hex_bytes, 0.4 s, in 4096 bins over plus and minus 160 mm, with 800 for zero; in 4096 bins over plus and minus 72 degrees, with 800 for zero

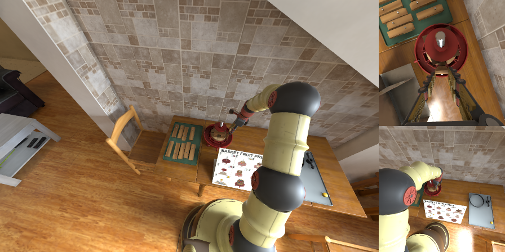R 321 805 580, -14 99 9, 49 0 87, 35. Base. Camera 1749, 0 79 61, 100 0 0

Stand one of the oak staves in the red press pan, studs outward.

8328026CC800800800CFB800800800
